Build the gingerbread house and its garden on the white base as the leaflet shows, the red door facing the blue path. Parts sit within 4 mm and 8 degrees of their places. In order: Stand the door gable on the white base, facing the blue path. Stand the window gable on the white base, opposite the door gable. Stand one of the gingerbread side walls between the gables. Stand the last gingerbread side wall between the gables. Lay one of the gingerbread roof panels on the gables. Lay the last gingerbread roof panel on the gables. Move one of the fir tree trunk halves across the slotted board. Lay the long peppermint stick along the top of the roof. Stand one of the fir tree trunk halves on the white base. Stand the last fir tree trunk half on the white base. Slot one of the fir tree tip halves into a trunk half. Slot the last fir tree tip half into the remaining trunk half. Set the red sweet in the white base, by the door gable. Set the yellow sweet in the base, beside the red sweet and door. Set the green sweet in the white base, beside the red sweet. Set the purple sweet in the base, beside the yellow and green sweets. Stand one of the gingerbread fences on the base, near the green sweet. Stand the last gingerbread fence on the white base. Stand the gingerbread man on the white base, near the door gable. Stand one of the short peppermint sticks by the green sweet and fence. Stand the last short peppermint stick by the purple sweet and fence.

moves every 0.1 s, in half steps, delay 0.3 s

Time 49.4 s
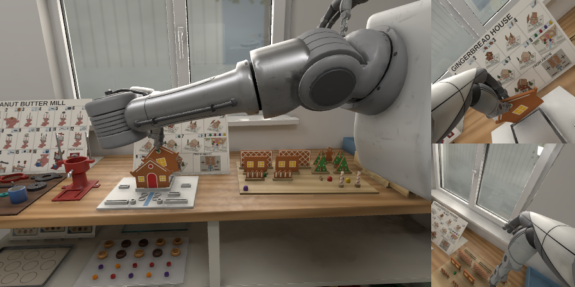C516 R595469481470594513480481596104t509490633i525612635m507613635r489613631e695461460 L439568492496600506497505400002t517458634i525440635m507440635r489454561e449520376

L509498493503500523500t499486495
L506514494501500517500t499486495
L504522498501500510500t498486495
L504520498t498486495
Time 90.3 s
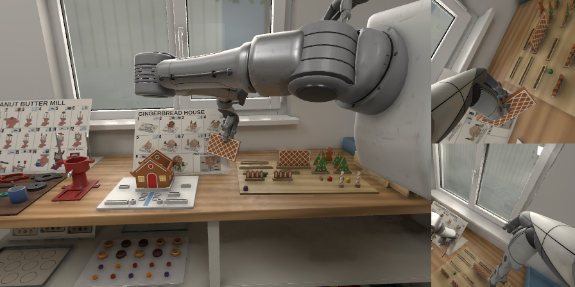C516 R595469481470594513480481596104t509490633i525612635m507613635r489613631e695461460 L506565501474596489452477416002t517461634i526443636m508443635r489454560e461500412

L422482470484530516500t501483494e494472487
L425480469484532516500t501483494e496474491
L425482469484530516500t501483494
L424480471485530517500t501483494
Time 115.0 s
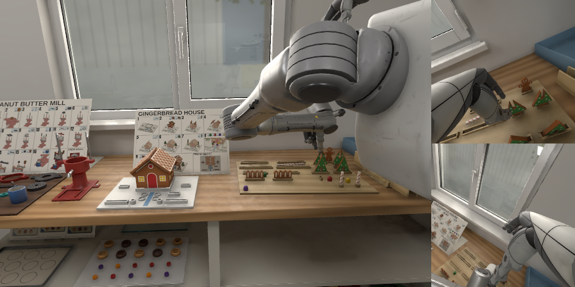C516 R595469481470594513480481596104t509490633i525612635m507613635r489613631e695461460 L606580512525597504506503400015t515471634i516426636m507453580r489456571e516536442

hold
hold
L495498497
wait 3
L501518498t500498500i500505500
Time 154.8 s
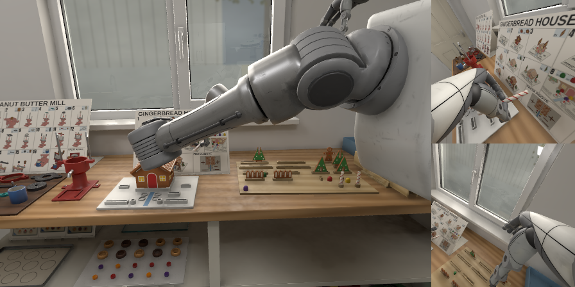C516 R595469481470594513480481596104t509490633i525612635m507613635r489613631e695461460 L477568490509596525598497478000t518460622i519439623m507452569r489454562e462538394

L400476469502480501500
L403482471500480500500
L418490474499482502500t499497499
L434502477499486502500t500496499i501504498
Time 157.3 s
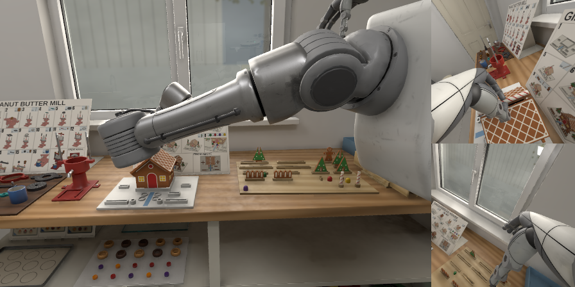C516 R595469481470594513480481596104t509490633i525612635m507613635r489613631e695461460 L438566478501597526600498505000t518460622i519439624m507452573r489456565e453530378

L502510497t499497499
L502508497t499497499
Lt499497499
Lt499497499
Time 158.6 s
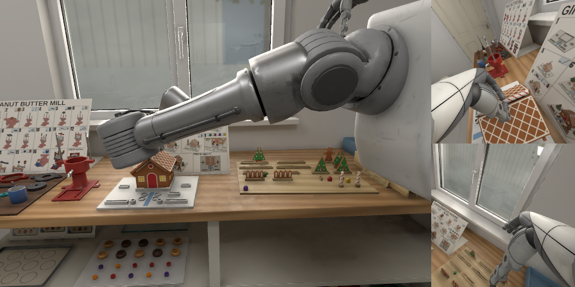C516 R595469481470594513480481596104t509490633i525612635m507613635r489613631e695461460 L438569478501597526600498503000t518460622i519438624m507452573r489456564e453530377

L504498498t498512501i499491500m500500502r500500503
L502492497t497517501i499490500m500502504r500501505
L503482495t498511501i499494500m499501506r500501505
L502470492t500503500
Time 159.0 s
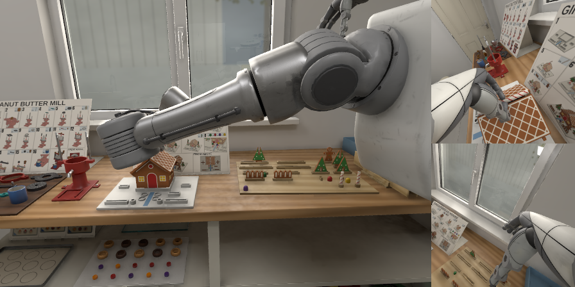C516 R595469481470594513480481596104t509490633i525612635m507613635r489613631e695461460 L438569478501597526600498503000t518460621i519436624m507452573r489456565e453530377

L502460492t500498500m500499503r500500502
L501464494
L502480497
Lm500500501
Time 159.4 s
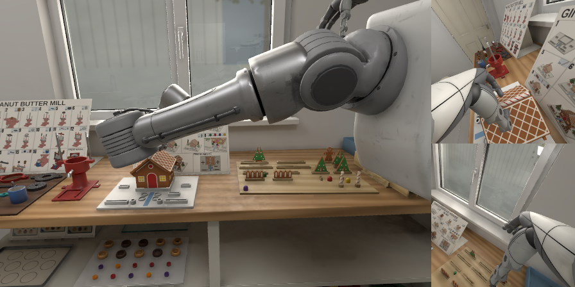C516 R595469481470594513480481596104t509490633i525612635m507613635r489613631e695461460 L438567478501597526600498503019t515475623i517426624m507454579r489457570e452529377

hold
hold
Lt500500501i500498502
Lt499506506i499490508
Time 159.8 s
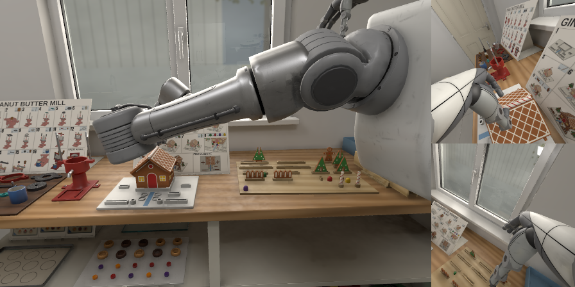C516 R595469481470594513480481596104t509490633i525612635m507613635r489613631e695461460 L438562477501597526600498503017t516473622i517426624m507453580r489457571e451527377

Lt496519512i498476512
Lt494532510i499471509
Lt495529505i501477503
Li501485498
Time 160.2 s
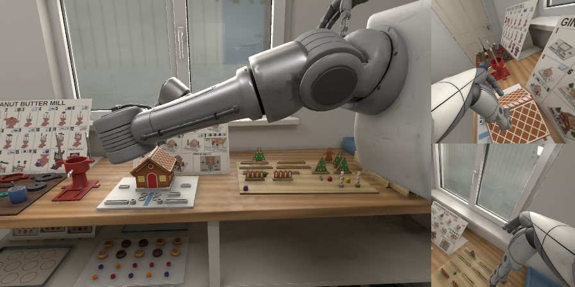C516 R595469481470594513480481596104t509490633i525612635m507613635r489613631e695461460 L438562477501597526600498502029t514479629i516415633m507453580r489457571e451527377

Lt499509498
hold
hold
L512490503499506502500t500498500i500505501
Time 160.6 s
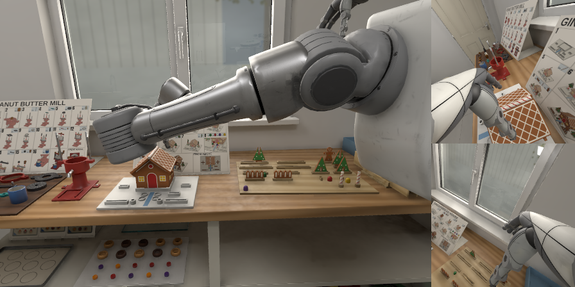C516 R595469481470594513480481596104t509490633i525612635m507613635r489613631e695461460 L438562477501597526600498502069t509507634i516390635m507453580r489457571e451527377

L529482510499512502500t501494500i500509501
L552484522498520503500t502491501i500511501
L574494532497528505500t502490500i500510500e509504531
L588502540497534505500t502490500i500510500e513506538
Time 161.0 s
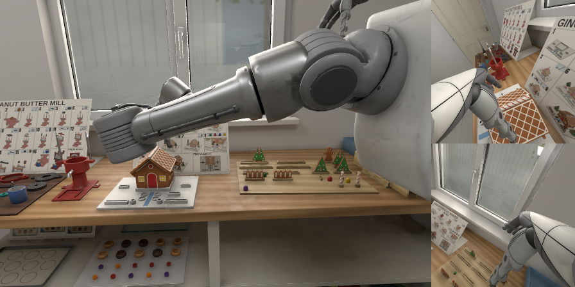C516 R594469481470594513480481596104t509490633i525612635m507613635r489613631e695461460 L439561478502597525600499500070t509508633i516391635m507453580r489457571e451527377

L591506542497538505500t502489500i500511500e516512540
L591510542497538505500t502489500i500511500e519516542
L591510542499538506500t502489500i500511500e523518544
L594510542497538505500t502489500i500511500e525516548
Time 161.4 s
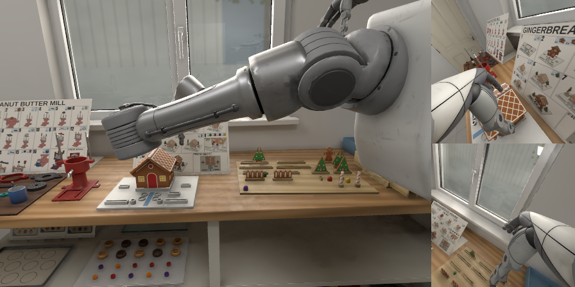C516 R595469481470594513480481596104t509490633i525612635m507613635r489613631e695461460 L455561486503597522598502478051t511496634i516405635m507453580r489457571e453528383

L594510542497538505500t502490500i500511500e525512548
L593510543497538505500t502491500i500511500e527512549
L593510543497538505500t501493500i500505500e530512551
L593510543497538505500t501493501i500504500e532510552
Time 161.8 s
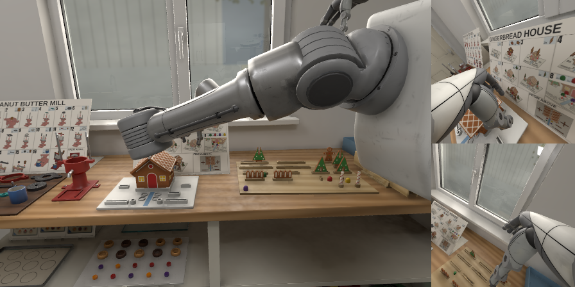C516 R595469481470594513480481596104t509490633i525612635m507613635r489613631e694461460 L474564495504598518587505451031t513483634i516419635m507453580r489457571e457531392

L593510543499538506500t499500500i500505499m500500499e533508550
L592510541499538506500i500501500m499500500
L592510541497536505500t500499500
L591512542497536505500t500498500i499500500
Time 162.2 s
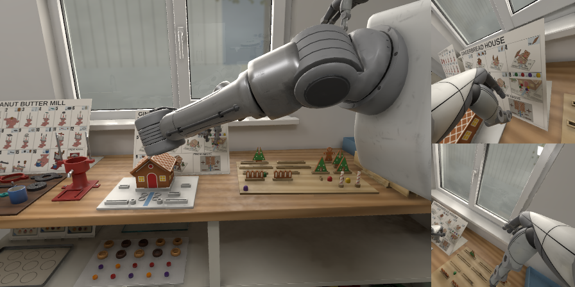C516 R595469481470594513480481596104t509490633i525612635m507613635r489613631e694461460 L494566505504599514570507429018t515474634i517426636m507453580r489457571e463533402

L593512543498538503500t500493499i500505499m500500499r500500499
L593512543498538503500t500498500i499500500m501500500r501500500e544496552
L591512542497538505500t500497500i500502500
L589512541497538505500t500501501i500497501m500500501r500500501
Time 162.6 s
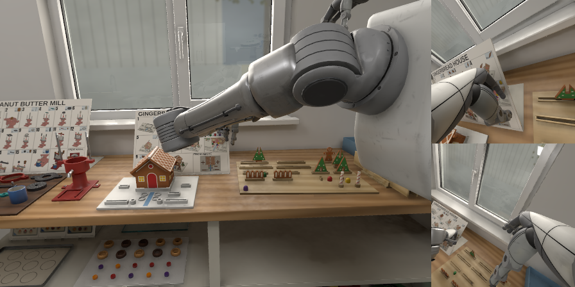C516 R595469481470594513480481596104t509490633i525612635m507613635r489613631e694461460 L514569515503599510547508412017t515473634i516428635m506453580r489457571e472534413

L589516539498536503500i500499500
L579520535500532504500
L562526530498524503500
L534526518500514500500
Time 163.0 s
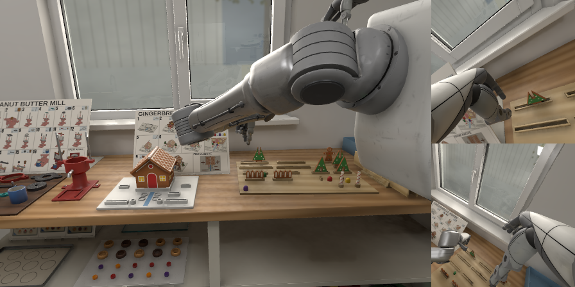C516 R595469481470594513480481596104t509490633i525612635m507613635r489613631e695461460 L533573524501600506520506402014t515471634i517428636m507453580r490457571e481533424

L511526504
L499518497
L498510496
L498502499500500500500
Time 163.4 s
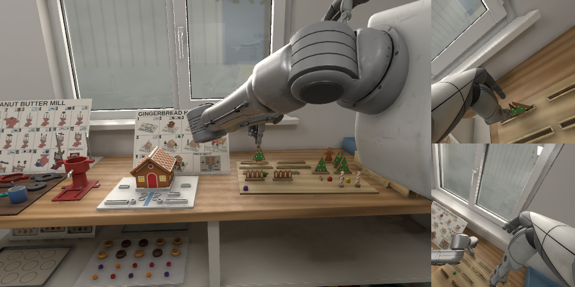C516 R595469482470594513480481596104t509490633i525612635m507613635r489613631e695461460 L544578530499600505505505400015t515472635i517428635m507453580r489457572e490534431

Le501494505
L501498498
hold
hold
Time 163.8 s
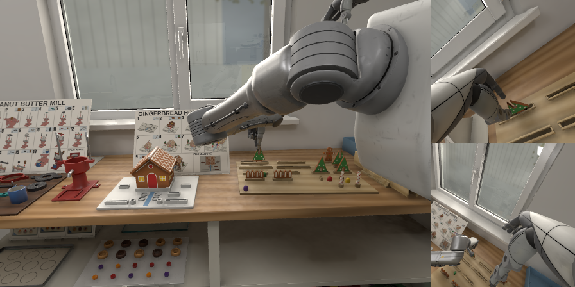C516 R595469481470594513480481596104t509490633i525612635m507613635r489613631e695461460 L544580530500600505505505400015t515472635i517428635m507453580r489457572e491536431

hold
L498498496
hold
hold
hold
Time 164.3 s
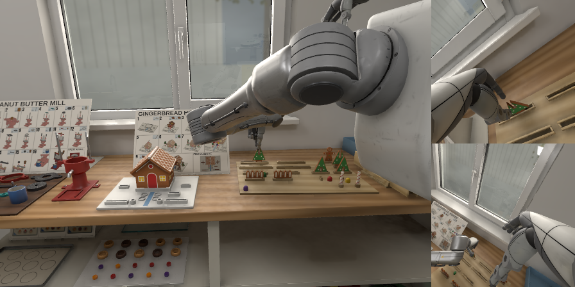C516 R595469481470594513480481596104t509490633i525612635m507613635r489613631e694461460 L544580530500600505505505400015t515472635i517428635m507453580r489457572e490535431

L498518499t501495500i500502500
L497536501t501494500i500504500
L498536499t501494500i500504500
L498524499t501494500i500504500
L501512498t501495500i500504500
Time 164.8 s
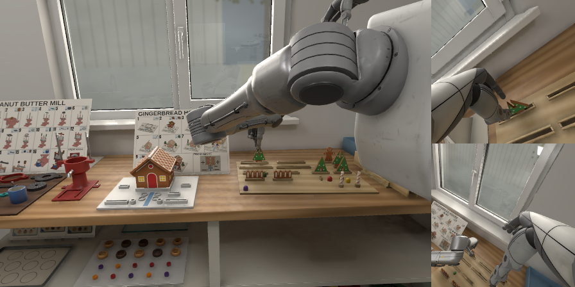C516 R595469481470594513480481596104t509490633i525612635m507613635r489613631e694461460 L544582530500600505505505400014t515471635i517428635m507453580r489457572e491536430

Lt501495500i500505500
L499498497t501495500i500505500
Lt501495500i501505500
Lt501495500i501505500
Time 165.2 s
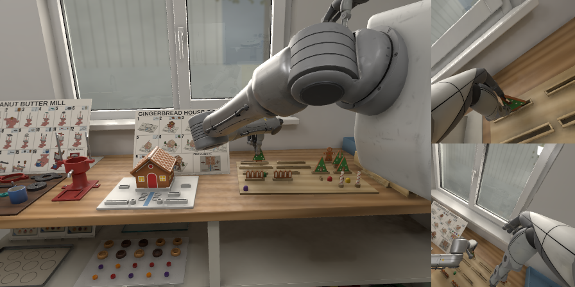C516 R595469481470594513480481596104t509490633i525612635m507613635r489613631e694461460 L544588530500600505505505400003t516462635i517434635m507453580r489457572e492539430

Lt500498500i500502500
Lt501494498i501506498m500500499r500500499
Lt501489496i502511496m500500497r500500497
Lt501485494i502514494m500500496
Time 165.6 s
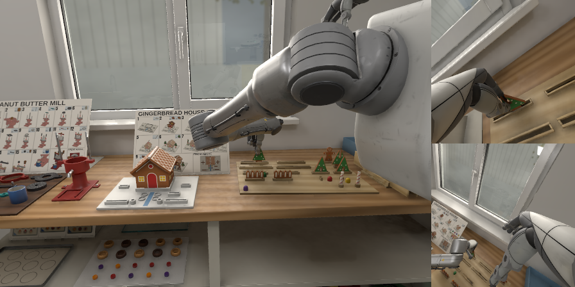C516 R595469481470594513480481596104t509490633i525612635m507613635r489613631e694461460 L544588530500600505505505400000t517459635i517438636m507453580r489457572e492539430

L501496498t501486495r500500497
L501486498t501485495i502514495m500500497r500500497
L499472497t501486495m500500497r500500497
L499458497t501486495m500500497r500500497
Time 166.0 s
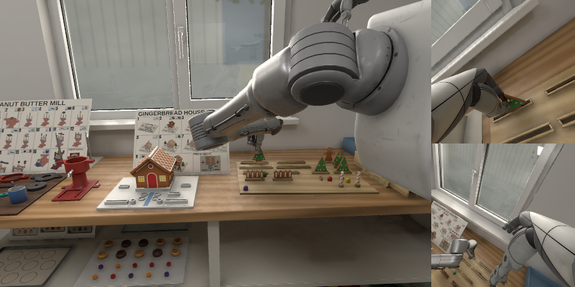C516 R595469481470594513480481596104t509490633i525612635m507613635r489613631e694461460 L543588530500600505505505400000t517457634i518439635m507453578r489457569e492539430

L501446498t501486495m500500497r500499497e495468513
L499424497t501486495m500500497r500499497
L496404495t501486495m500500497r500499497
L485394491t501486495m500500497r500499497
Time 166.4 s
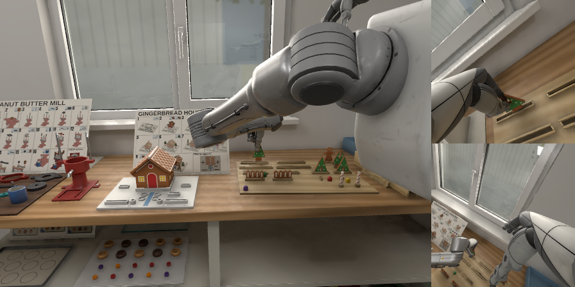C516 R595469481470594513480481596104t509490633i525612635m507613635r489613631e694461460 L543583530500600505505505400000t517457634i517439635m507453574r489457566e491537430

L471394485499500502500t501486495m500500497
L452404479t501486495m500499497r500499499e461444491
L434418470499500502500t501486495r500498499e451450478
L418436463500500504500t501486495e443458464
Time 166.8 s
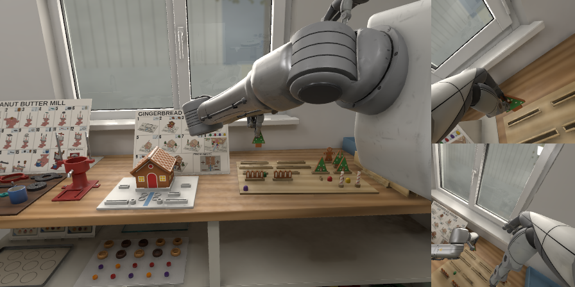C516 R595469481470594513480481596104t509490633i525612635m507613635r489613631e695461460 L542565530500600506505506400000t517457634i517439635m507453571r489455562e487527432

L408454459t501486495
L402470458498500503500t501486495
L400482457498500503500t501486495
L400484457t501486495
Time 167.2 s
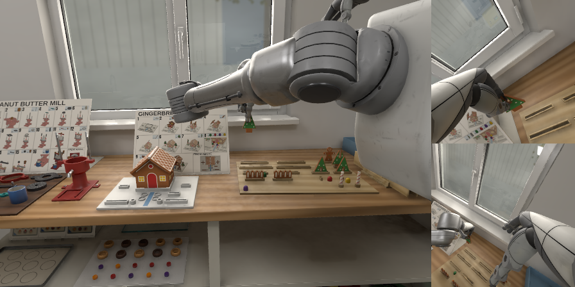C516 R595469481470594513480481596104t509490633i525612635m507613635r489613631e695461460 L526546523497600506505507400000t517457634i517439635m507452568r489453560e473515424

L401486455500498504500t501486495
L401486455t501486495e452470432
L401486455500500504500t501486495
L401484455t501486495
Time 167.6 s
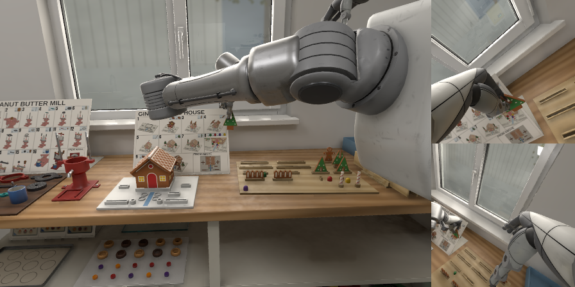C516 R595469481470594513480481596104t509490633i525612635m507613635r489613631e695461460 L508543515496600506505506400000t517457634i517439635m507452568r489453560e463512413

L401486455498500503500t501486495
L403486456498500503500t501486495
L403484456500498504500t501486495
L403484456500498504500t501486495
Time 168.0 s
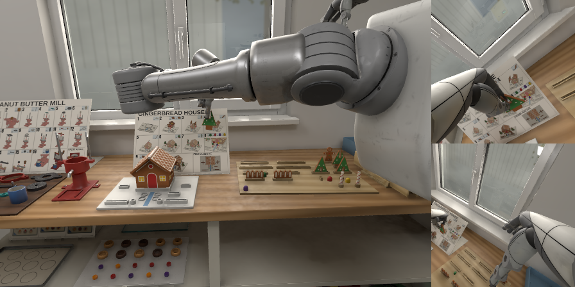C516 R595469481470594513480481596104t509490633i525612635m507613635r489613631e695461460 L483540504493600506505507400000t517457634i517439635m507452568r489453560e452504393

L403486456500500504500t501486495
L403486456500500504500t501486495
L403486456t501486495
L403484456500500504500t501486495
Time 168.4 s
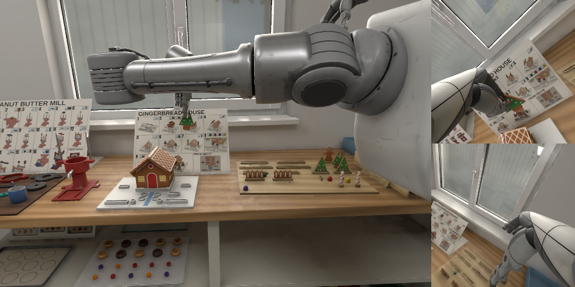C516 R595469481470594513480481596104t509490633i525612635m507613635r489613631e695461460 L464538496490599506505506400000t517457634i517439635m507452568r489453560e448499382

L403484456t501486495
L403488456500498504500t501486495e499470467
L403496456501498505500t501486495
L407512457t501486495
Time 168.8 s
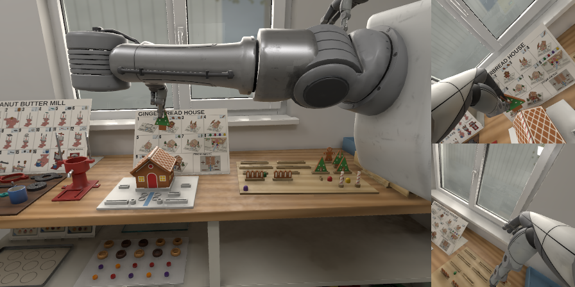C516 R595469481470594513480481596104t509490633i525612635m507613635r489613631e695461460 L439535486487599505505506400000t517457634i517439635m507452568r489453560e446490368

L412534460500500504500t501486495
L429558467t501486495
L447582476t501486495
L470598484t501486495
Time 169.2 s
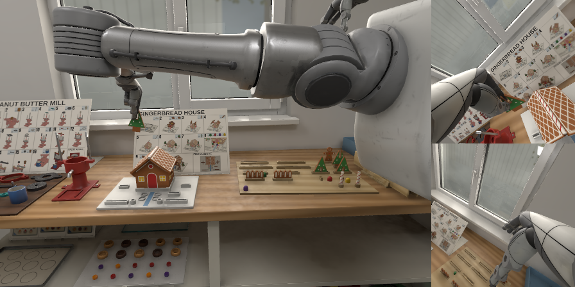C516 R595469481470594513480481596104t509490633i525612635m507613635r489613631e695461460 L421535478485599506505507400000t517457634i517439635m507452568r489453560e446485363

L486602492501498503500t501486495
L499604495t501486495
L502602497t501486495
L504588498t501486495
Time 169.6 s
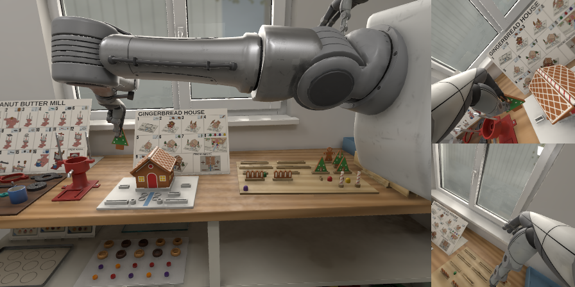C516 R594469481470594513480481596104t509490633i525612635m507613635r489613631e695461460 L408552473484599506505506400000t517457634i517439635m507452568r489453560e445491362

L504570498t501486495e503542514
L504550498t501486495e502532515
L503530499t501486495e502522515
L504514498t501486495e502514508
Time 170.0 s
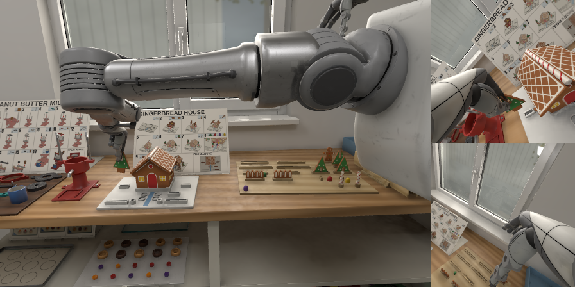C516 R595469481470594513480481596104t509490633i525612635m507613635r489613631e695461460 L407574472483598505506507400000t517457634i517439635m507452568r489453560e445502364

L505506499t501486495
Lt501486495
Lt501486495
Lt501486495i503515495
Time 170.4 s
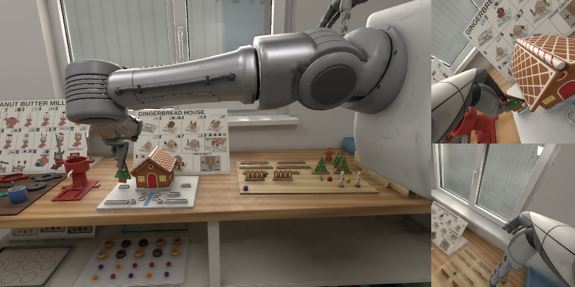C516 R595469481470594513480481596104t509490633i525612635m507613635r489613631e695461460 L407582472483598506506507400000t517457634i517439635m507452568r489453560e445506365

Lt501486495
Lt501486495
Lt501486495
L504496498t501486495
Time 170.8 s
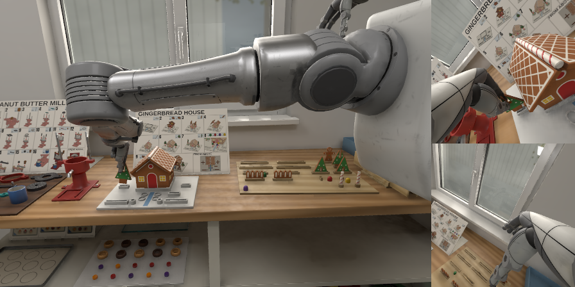C516 R595469481470594513480481596104t509490633i525612635m507613635r489613631e695461460 L408583473483598506506507400000t517457634i517439636m507452568r489453560e445507365

L505494499t501486495
Lt501486495
Lt501486495
Lt501486495
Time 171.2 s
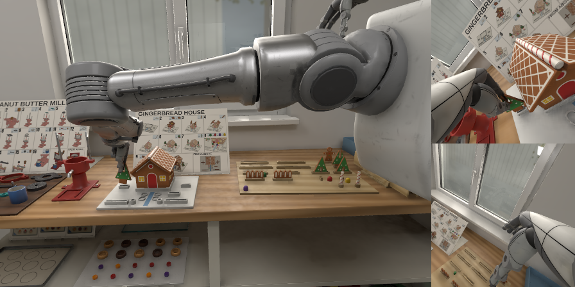C516 R595469481470594513480481596104t509490633i525612635m507613635r489613631e695461460 L408582473483598506506507400000t517457634i519440636m507452568r489453560e445507365

Lt501486495
L502498497503500499500
L503500495507498500500
L503502490507498500500
L503502490506498501500
L503502495504498500500
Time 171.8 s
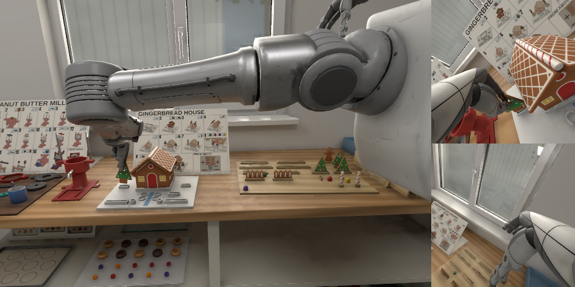C516 R595469481470594513480481596104t509490633i525612635m507613635r489613631e695461460 L408582473483598506506507400000t517457634i519440636m507452568r489453560e445507365

L502506497
L505506499
L508504498
L504502498501500498500
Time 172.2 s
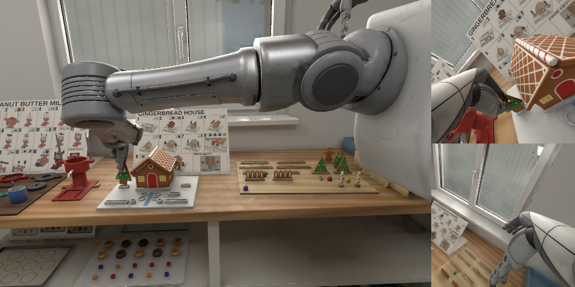C516 R595469481470594513480481596104t509490633i525612635m507613635r489613631e695461460 L408583472483598510507512401000t517457634i519440636m507452568r489453560e445507363

L495504497501500491500
L488506497499500483500
L487506499499500478500
L491504499500500481500
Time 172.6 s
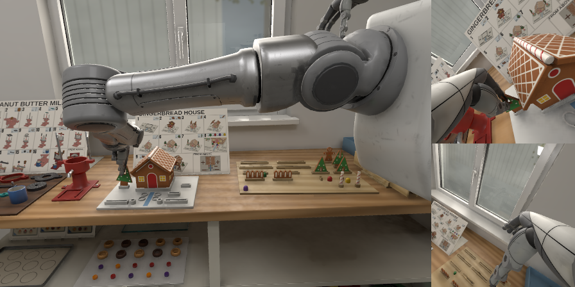C516 R595469481470594513480481596104t509490633i525612635m507613635r489613631e695461460 L408585472484598511508512401000t517457634i519440636m507452568r489453560e445508363

L497504498500500488500
L499498497500500496500
hold
hold
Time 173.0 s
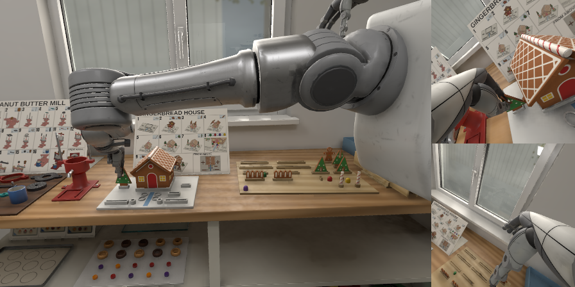C516 R594469482470594513480481596104t509490633i525612635m507613635r489613631e695461460 L406587472497599511509511401000t517457634i519440636m507452568r489453560e446510367

L503498499
hold
Lt501493498i500508497
L502498497t500499500i500501500
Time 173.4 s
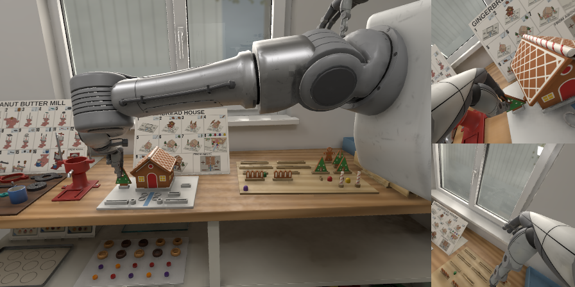C516 R595469481470594513480481596104t509490633i525612635m507613635r489613631e695461460 L406587472499599511509511401000t517457634i519440636m507452568r489453560e446511368

L502498497t500501500i500499500
hold
Lt500501500i500499500
hold
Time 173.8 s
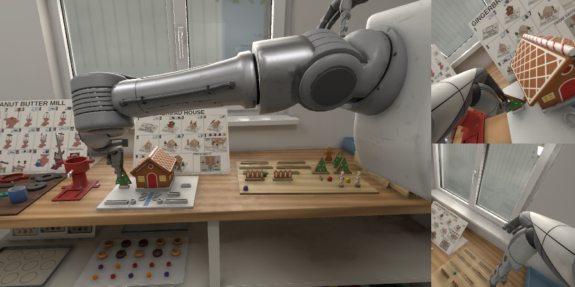C516 R595469481470594513480481596104t509490633i525612635m507613635r489613631e695461460 L406588472499599511509511401000t517458635i518439636m507452568r489453560e446511368

Lt499505499i500495499m500500501r500500501
L504494498t499509499i499492499m500499504r500502505
L504484498t498511499i498490499m500501504r500501505
L503470495m500501508r500501506
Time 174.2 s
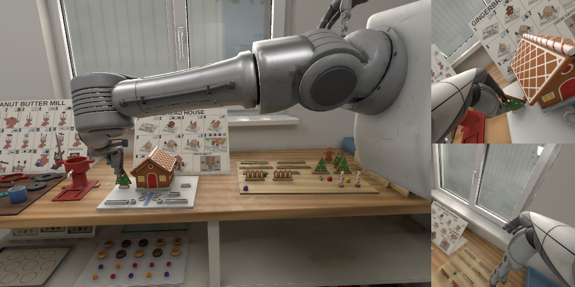C516 R595469481470594513480481596104t509490633i525612635m507613635r489613631e695461460 L406588472499599511509511401000t517459635i518437636m507452568r489453560e446511368

L504452493i499497500m500501505r500501506
L505434491m500499504e495456492
L514418492m500500502r500502504e496448484
Re496504502 L527402493m500500502e497438477
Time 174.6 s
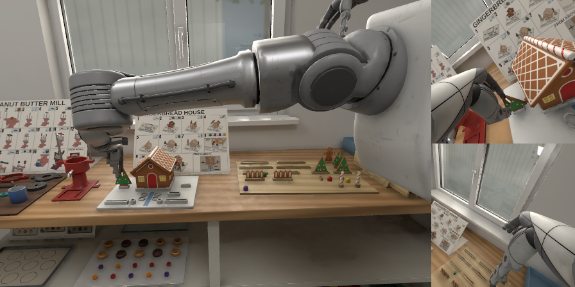C516 R594469481470594513480481596104t509490633i525612635m507613635r489613631e695461460 L406585471499599511509511401013t515470634i517428635m507452573r489454565e446509367

L551408496m500500502
L575420503m500500502
L597446509499500502500
L608470513m500500502
